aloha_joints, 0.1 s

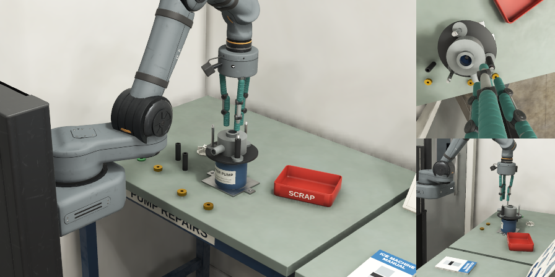R joints 27 -34 23 98 -18 70 -40, 556 -20 203, -1 1 -100, 47 -88 -1, 28. Torso joints 819. Base. Camera -686 -1116 912, 66 63 -42, 70 -72 2
[0.465, -0.597, 0.395, 1.715, -0.321, 1.217, -0.702, 0.22, 0.819, 0.000, 0.000, 0.000]

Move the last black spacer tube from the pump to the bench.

[0.486, -0.597, 0.425, 1.756, -0.303, 1.132, -0.682, 0.22, 0.819, 0.000, 0.000, 0.000]
